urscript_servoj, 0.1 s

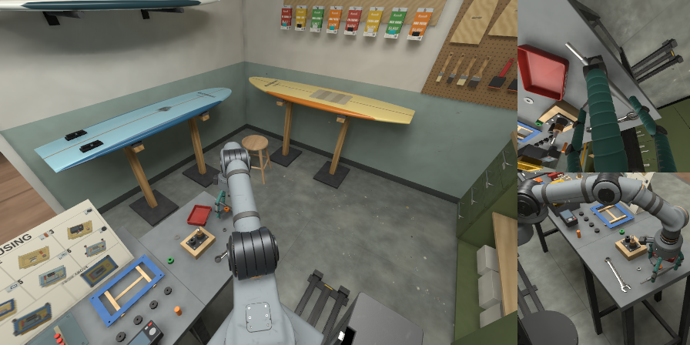R joints 47 -5 72 54 -10 73 -68, 534 -382 42, 0 21 -98, 0 -98 -21, 114. Torso joints 828. Base. Camera -9 99 853, 46 -63 -63, -81 -59 0
servoj([0.8234, -0.0950, 1.2598, 0.9425, -0.1804, 1.2818, -1.1819])
rq_move(27)
set_torso([0.828])
set_base([0.000, 0.000, 0.0000])

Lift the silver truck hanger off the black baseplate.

servoj([0.8199, -0.0862, 1.3199, 0.9002, -0.1632, 1.2694, -1.1836])
rq_move(66)
